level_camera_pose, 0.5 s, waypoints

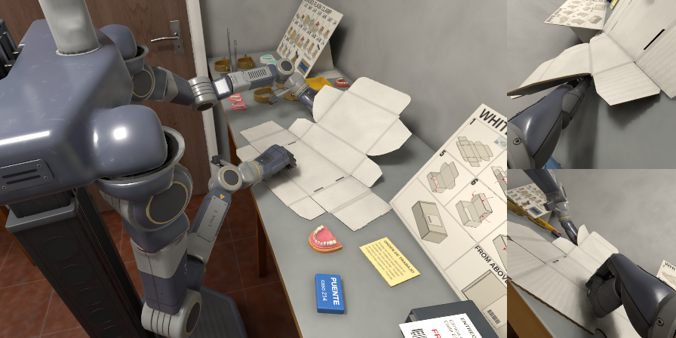R 75 588 750, 51 74 44, 57 -67 48, 0, tips 21 44 81, 17 49 125, 6 44 74, -10 40 66, -22 39 60. L 229 600 993, 42 91 1, -58 26 77, 29, tips 55 -104 74, 27 -143 97, 4 -154 102, -17 -145 97, -40 -123 85. Base. Camera 598, -2 62 78, 100 3 0
R519647438551574544557433548000t500500500i500500500m500500500r500500500l500500500 L557650498542591501442526577029t500500500i500500500m500500500r500500500l500500500 B500500500

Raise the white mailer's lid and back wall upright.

R518653437549577541559436549000i509471483l501499501 L547650488525596484446528579030
